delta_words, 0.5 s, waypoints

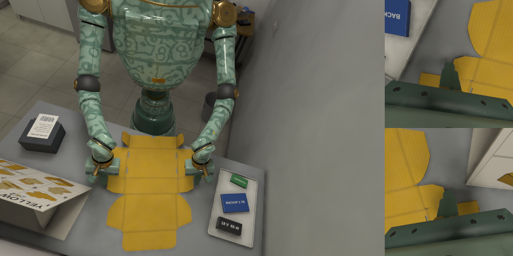R -182 853 288, -5 96 -27, -99 -7 -7, 0. L 185 853 314, 10 96 -25, -99 8 -7, 0. Base. Camera 901, 16 82 56, 98 -19 0

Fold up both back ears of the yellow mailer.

R down 30 tipright 5 L down 31 away 1 tipleft 5
